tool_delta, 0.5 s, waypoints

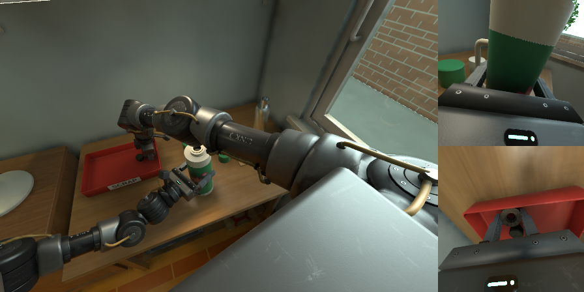R -312 632 495, -17 97 14, 35 20 -92, 40. L -58 531 358, 68 0 73, 73 0 -68, 83. Base. Camera 660, 0 76 65, 100 0 0

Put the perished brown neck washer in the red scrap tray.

R500500502500500500494 L496500500500500500490 B500500500
